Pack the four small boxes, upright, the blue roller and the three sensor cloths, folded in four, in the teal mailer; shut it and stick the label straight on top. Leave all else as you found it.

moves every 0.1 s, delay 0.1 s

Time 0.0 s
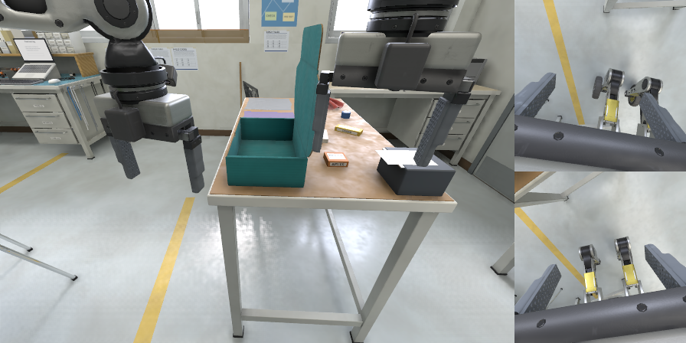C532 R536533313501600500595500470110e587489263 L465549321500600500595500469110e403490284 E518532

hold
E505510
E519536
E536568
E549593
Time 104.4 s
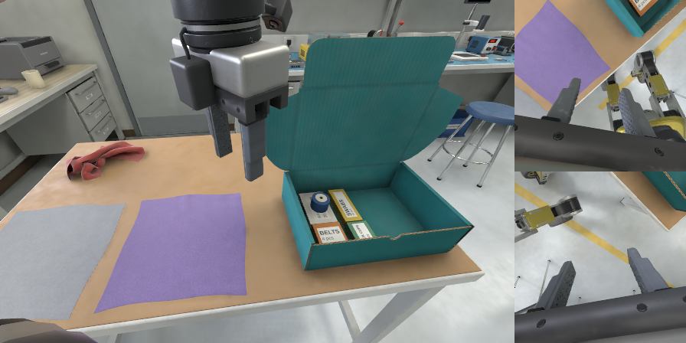C539 R573550270500600500549500587069e622503217 L496541305504600503565500424050e423497313 E524539

B495500481
R501500500 L501500500 B489500466
B483501453
R501500498 B479501443
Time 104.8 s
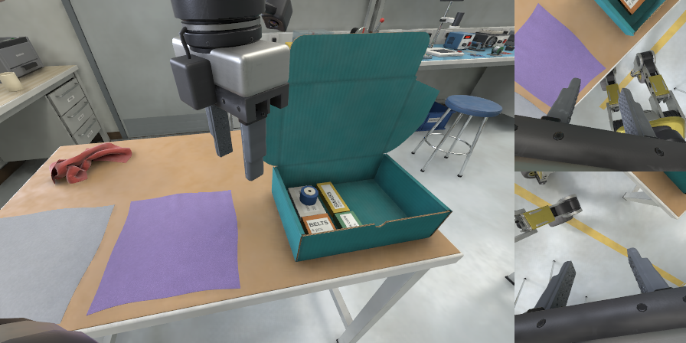C539 R573551269500600500549500587069e622503220 L496541305504600503565500424050e422497312 E524539

B477501435
B475502430
L501500500 B474502428
B474502429
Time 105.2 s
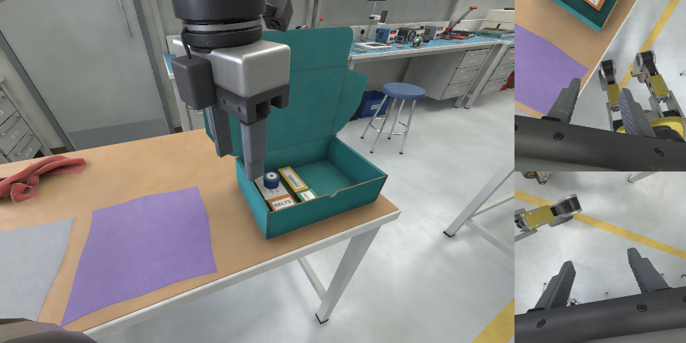C539 R573551269500600500549500587069e622504221 L496541304504600503565500424050e421497312 E524539

B476501432
B478501439
B481501448
L499500500 B485501459
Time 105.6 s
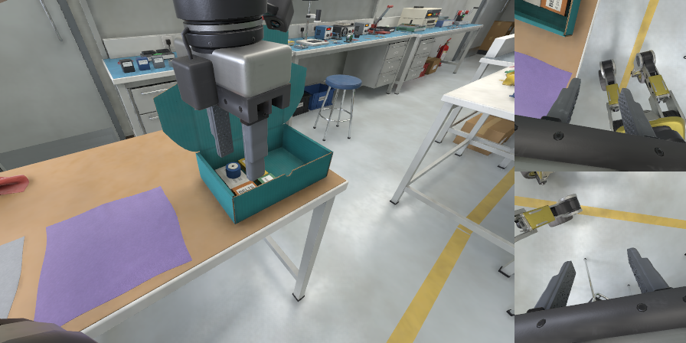C539 R573551269500600500549500587069e622504220 L496541305504600503565500424050e422497312 E524539

R499500501 B490500471
B495500486
L499500501 B499500499
B501500509
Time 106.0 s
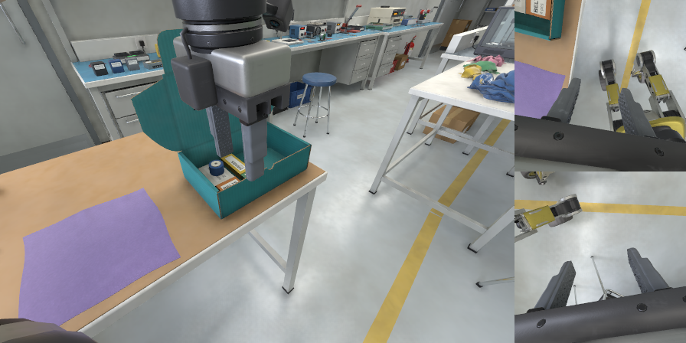C539 R573551269500600500549500587069e621503216 L496541304504600503565500424050e423497313 E524539

B501500517
B500500525
R499500501 B499500533
B499500540
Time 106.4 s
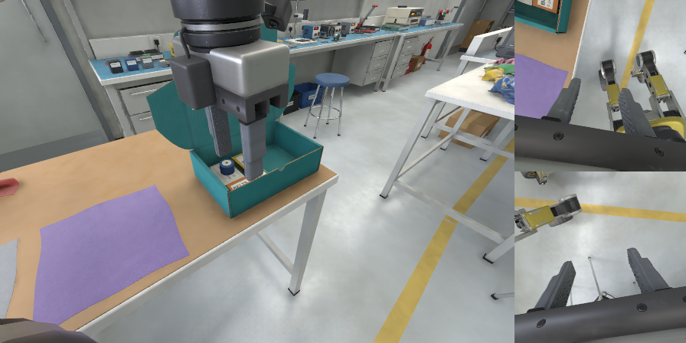C539 R573551269500600500549500587069e621503215 L496541305504600503565500424050e424497314 E524539

B500500547
L499500500 B500500554
B500500560
B500500565
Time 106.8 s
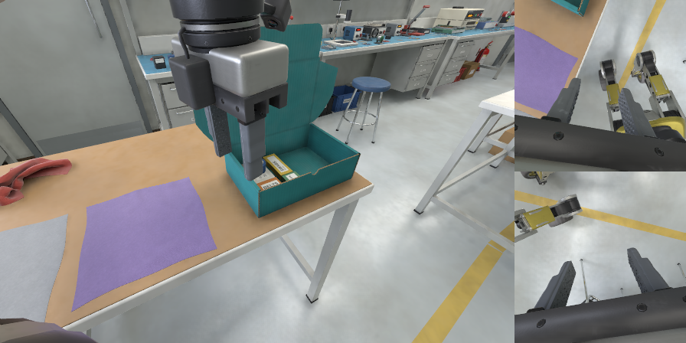C539 R573551270500600500549500587069e621503217 L495541305504600503565500424050e423497313 E524539

B500500570
B500500574
B500500576
B500500578
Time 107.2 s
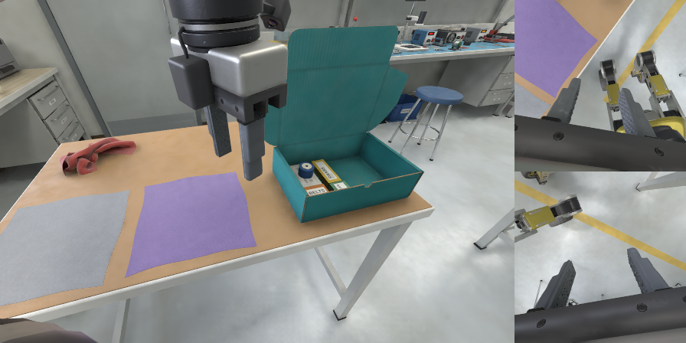C539 R573551270500600500549500587069e621503217 L495541305504600503565500424050e423497313 E524539

B500500580
B500500581
B500500581
B500500580
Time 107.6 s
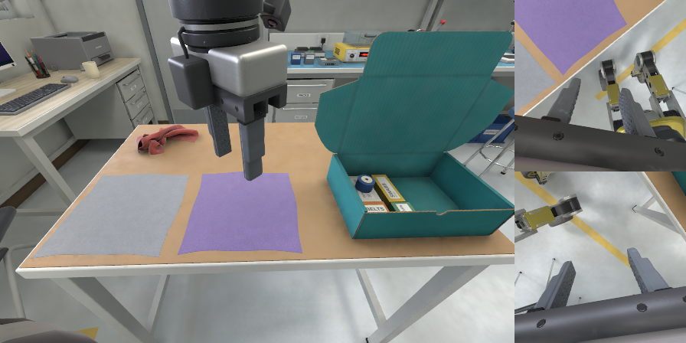C539 R573551270500600500549500587069e621503213 L495541305504600503565500424050e426497315 E524539

B500500577
B500500574
B500500571
B500500567
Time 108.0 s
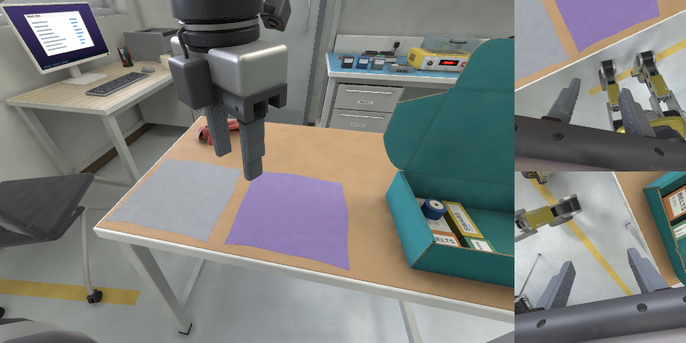C539 R573551270500600500549500587069e621503217 L495541305504600503565500424050e423497313 E524539

B500500561
B500500555
B500500549
B500500542
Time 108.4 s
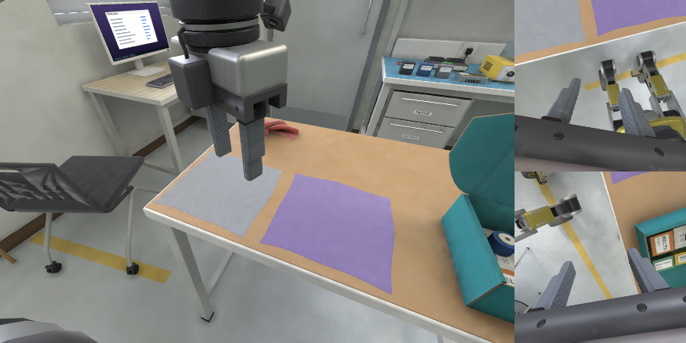C539 R573551270500600500549500587069e621503214 L495541305504600503565500424050e424497314 E524539

B500500535
L501500500 B500500527
B500500519
B500500511
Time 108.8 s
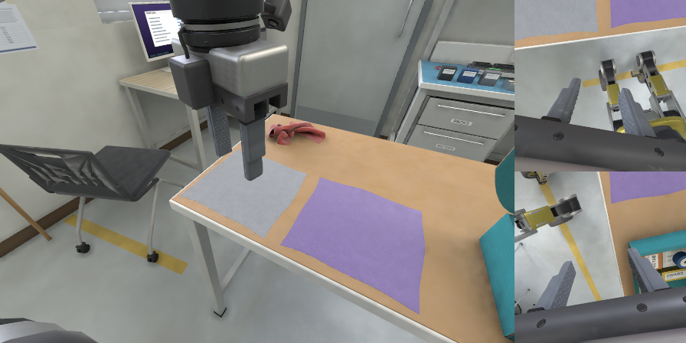C539 R573551270500600500549500587069e621503216 L496541305504600503565500424050e423497313 E524539

R501500499 B503500503
B514500500
B530500500
B542500500
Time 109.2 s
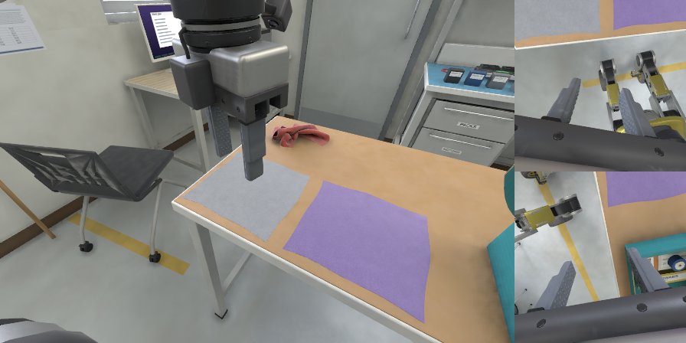C539 R573551269500600500549500587069e621504215 L496540305504600504565500424050e422497312 E524539

B545500500
B539500500
B524500501
hold
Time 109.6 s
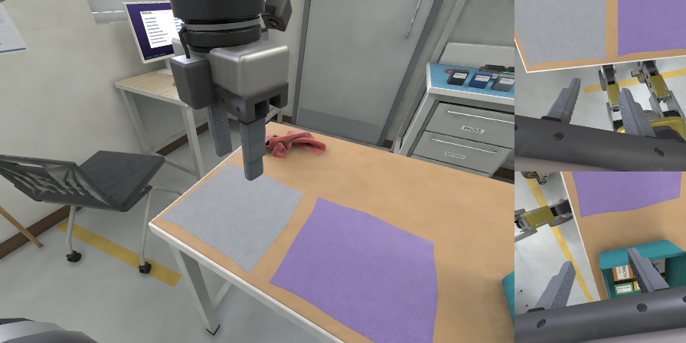C539 R573551269500600500549501587069e621503215 L496541304504600503565500424050e422497311 E524539

hold
hold
R500500501
hold
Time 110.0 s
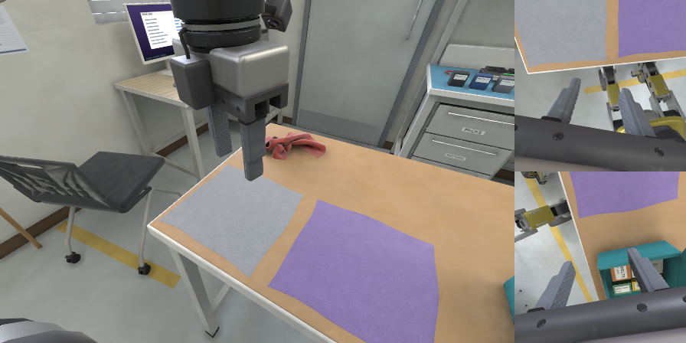C539 R573551269500600500549500587069e622503217 L496541305504600503565500424050e423497313 E524539

hold
hold
E486504
E458511
E428519
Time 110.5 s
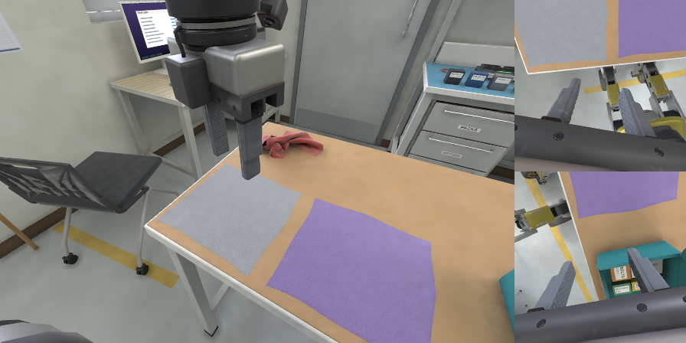C539 R572551270500600500548500588069e622503218 L495541304504600503566500425050e422497312 E523539

E410523
E413522
E437516
hold
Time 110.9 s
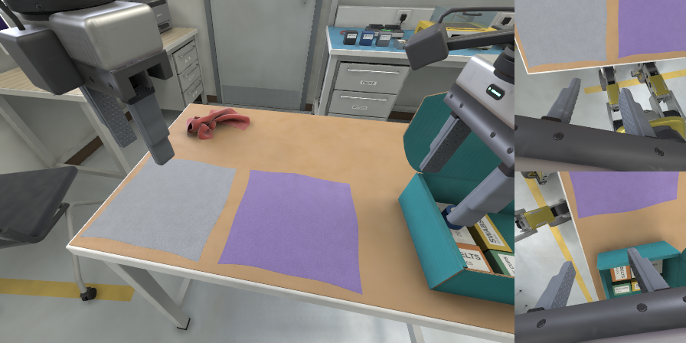C545 R552549295500600500513500599069e617501264 L467539298502600504589500454050e397495277 E502545

hold
hold
hold
hold
hold
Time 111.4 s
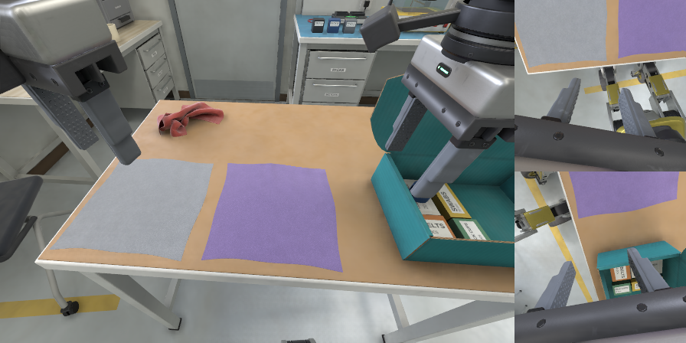C546 R547548299500600500505500600069e614501273 L462538295502600505592500462050e394494269 E497546

R499503502 L502504502500503500500
R498506504500500500497 L505508505500507500500
R497509506 L508512508500511501500
R496511507 L510515510500514501500
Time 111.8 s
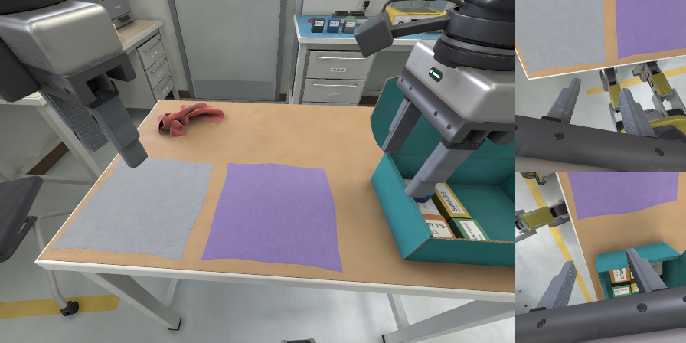C546 R547550300500600500505500600066e614501274 L464541296502600504589500455050e394495271 E497546

R496512508500501500500 L510516511500515500500
R496513508500501500496 L509516511499515500497
R496513507 L510516511499514501500
R496512508 L511517511500514501497
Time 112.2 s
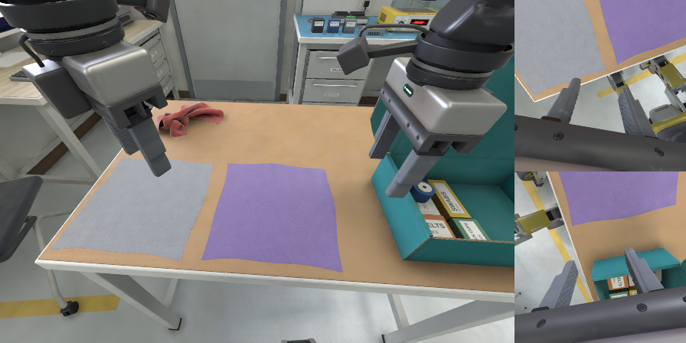C546 R545555303500600499506501600062e612502277 L467547301502600503578500438050e398498277 E497546

R495512508 L510517511500515500497
R495512508500501500496 L510516511500515500500
R496512508 L510516511500515500500e510505511
R496512508 L510516511500515500500
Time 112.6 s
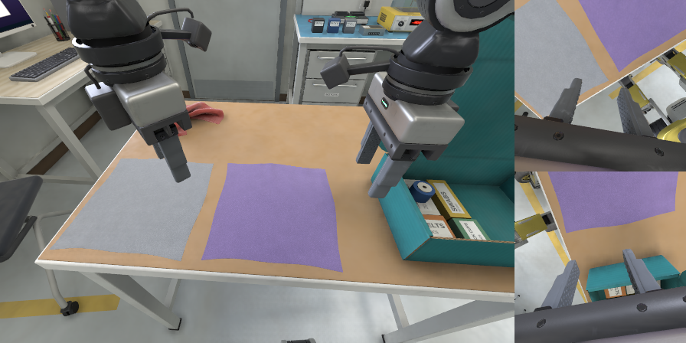C546 R543561307500600499506501600058e610504281 L473555306502600502560501420047e402502283 E497546

R496512508501500500500 L510516511500514500500
R496513508501500500495 L510517511500514501500
R496512507 L510517511500515501500
R496512507e494500506 L510516510500515500500
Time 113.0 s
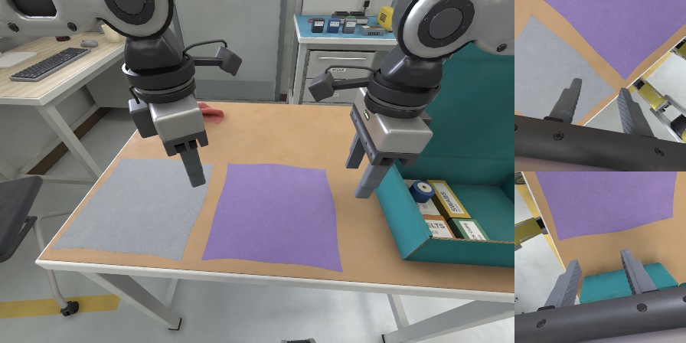C546 R541566310500600500506500600053e608505284 L477562311501600501543501410047e407505289 E497546

R495512508500501500500 L510516511500515500500
R495512508500501500496 L510516511500515501500
R496513508 L510517511500514501500
R496512508 L510517511500514500500
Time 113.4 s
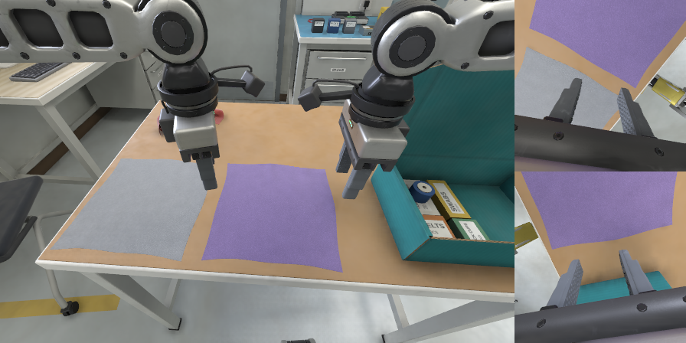C546 R539572314500600500507500600049e605506287 L482570316500600500518500402047e412510293 E497546

R496512508 L510516511500515500500
R496513508500500500497 L509516510500514500500
R497517506 L507520508500511500500e510508506
R498522503 L504524506500507500500
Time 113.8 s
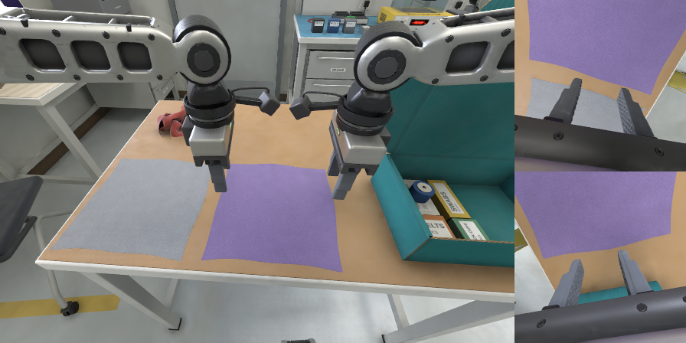C546 R537577317500600500507500600046e603509291 L485577320500600500499500400047e417515297 E497546

R499527502501501500500 L503528502
R500530501e497511506 L501531501501501500500
R500529499e495509506 L500529500
R500526499 L500525500
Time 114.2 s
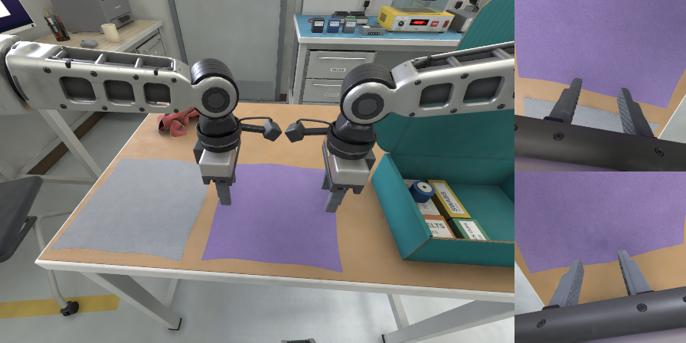C546 R537588318500600500508500600046e601513293 L487589322500600500492500400047e419520299 E497546

R500519500 L500519500
R500513500 L500513500
R500508500 L500508500
R500505500 L500506500
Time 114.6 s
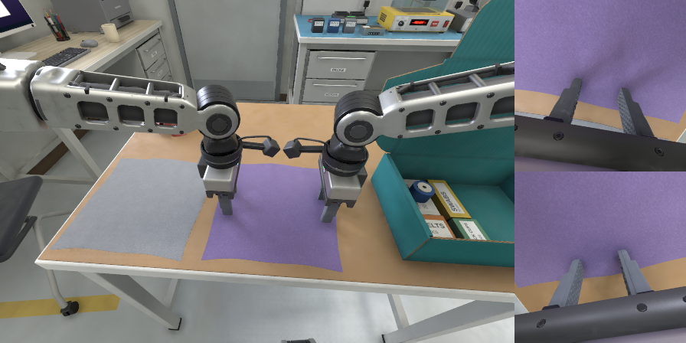C546 R537598318500600500508500600046e600517295 L487598322500600500492500400047e420525300 E497546

R500504500
L500504500500500500497
hold
hold
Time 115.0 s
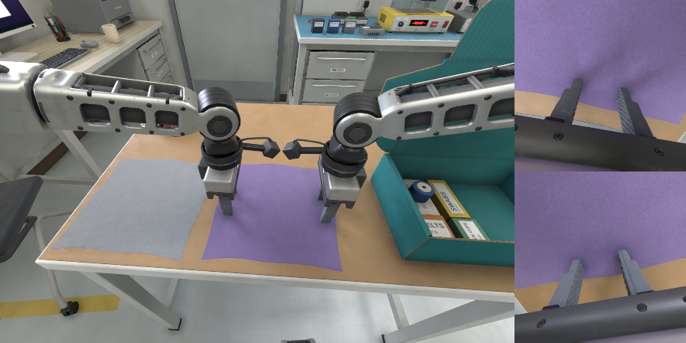C546 R537598318500600501508499600046e600517296 L487598322500600500492500400044e420526300 E497546

hold
hold
R500503500 L500503500
R500502500499500500493 L500502500500500500495
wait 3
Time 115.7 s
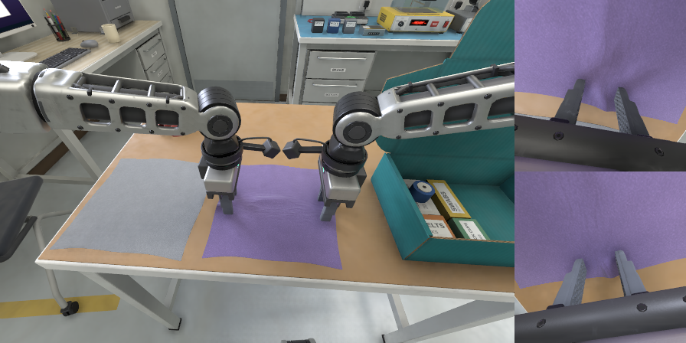C546 R537598318500600500508500600039e600517296 L487598322500600500492500400040e420526300 E497546

R500502500500500500496 L499502500500500500494
hold
hold
R500502500499500500494 L500502501500500500496
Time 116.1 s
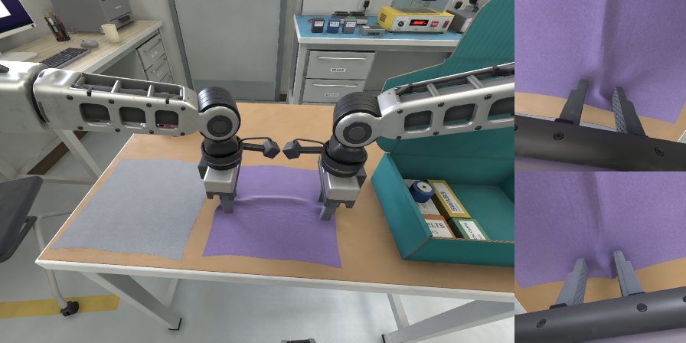C546 R536598318500600501508499600035e600517296 L487598322500600500492500400034e420526300 E497546

hold
hold
R500502499500499500496 L499502500500499500494
hold
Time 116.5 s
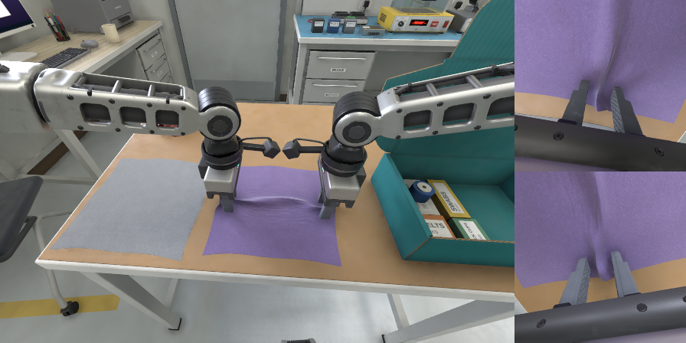C546 R536598318500600500508500600029e600517296 L487598322500600500492500400030e420526300 E497546

L500502500500500500500
R501502500499500500494 L500502500500500500496
hold
hold
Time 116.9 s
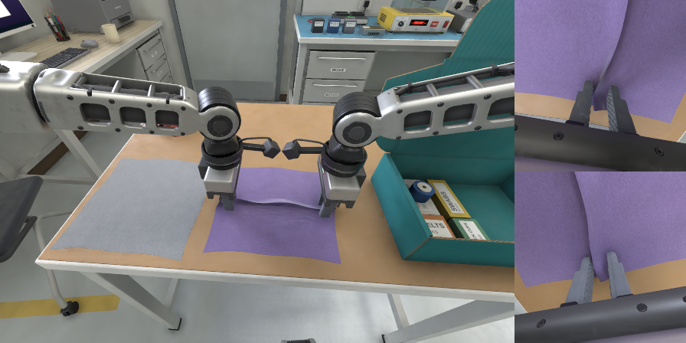C546 R536598318500600500508500600019e600517296 L487598322500600500492500400020e420526300 E497546

R500502500500500500496 L499502500500500500494
hold
hold
R501502500500500500494 L500502500500500500496
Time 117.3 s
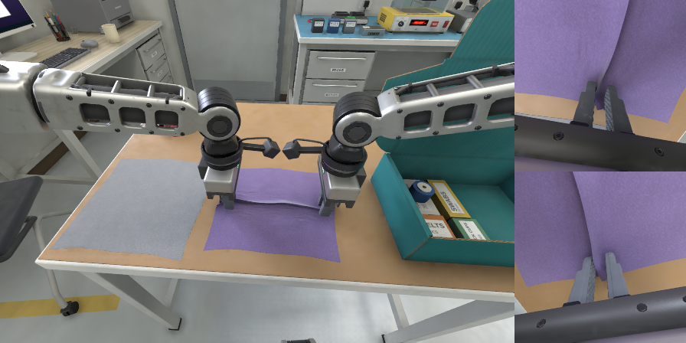C546 R536598318500600500508500600015e600517296 L487598322500600500492500400014e420526300 E497546

hold
hold
R500502500499500500495 L499502501500500500495
L499502501500500500495
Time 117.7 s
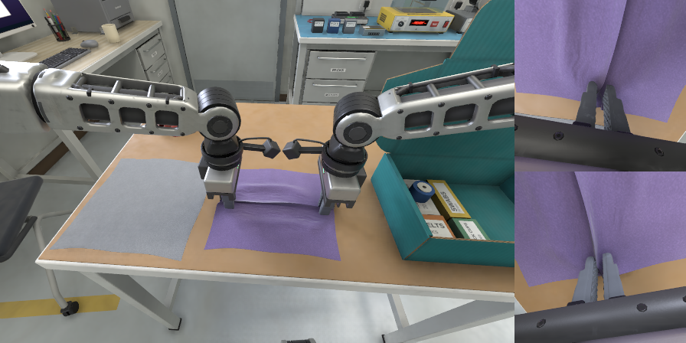C546 R536598318500600501508499600009e600517296 L487598322500600500492500400010e420526300 E497546

R501502500500500500500 L499502500
hold
hold
hold
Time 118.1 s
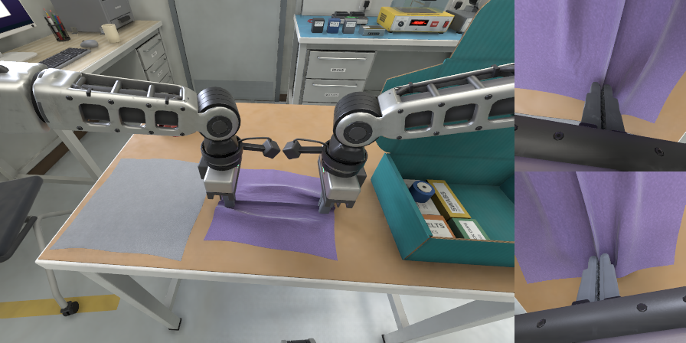C546 R536598318500600500508500600002e600517296 L487598322500600501492501400002e420526300 E497546

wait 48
R501499500 L499499500
R501495500 L499495500
R500489500 L500489500
R500485499 L500484500
R500483499 L499483500e498488498
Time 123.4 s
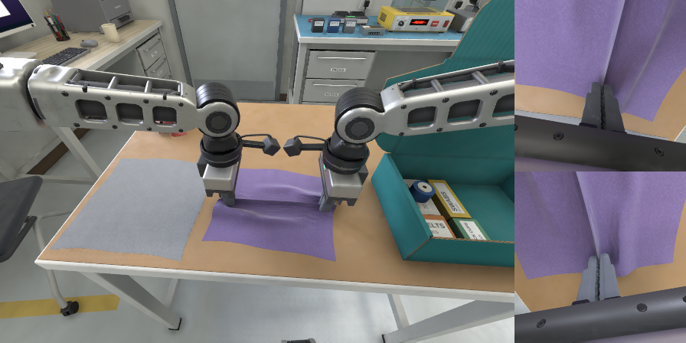C546 R536595318500600500508500600002e601516295 L487596322500600500492500400002e420524300 E497546

R500482500 L500482500
R500481499 L500481499
R500480498 L500480498
R500479498e501488495 L499479498
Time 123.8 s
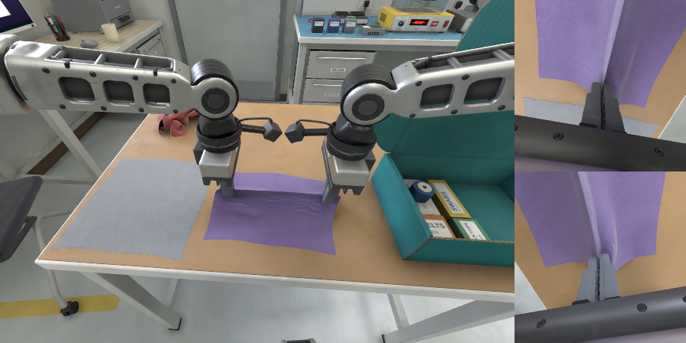C546 R536587317500600500508500600002e602513293 L487587321500600500492500400002e419520299 E497546

R500479498e501488495 L499479498
R500480498e502490495 L500479497
R500480496 L500480496
R500481492 L499482492
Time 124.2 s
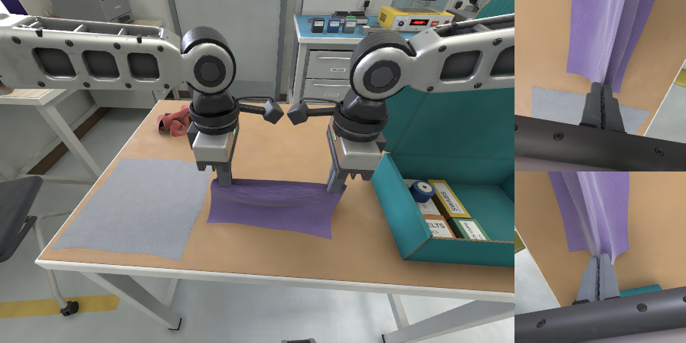C546 R536579317500600500508500600002e602508291 L487579320500600500492500400002e418515298 E497546

R499483488 L499483488
R499485486 L499484487
R499487485 L499487485
R499492483 L499492482e495490495
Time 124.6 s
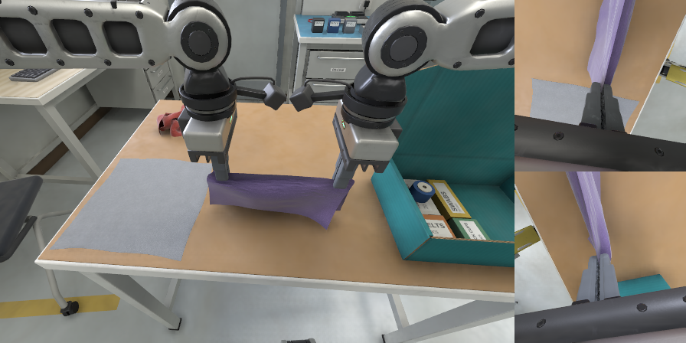C546 R536570312500600500508500600002e604505288 L486570316500600500492501400002e417511296 E497546

R499496480 L498497480
R499498479 L498499479
R499500479 L499499479
R499500483 L499499483
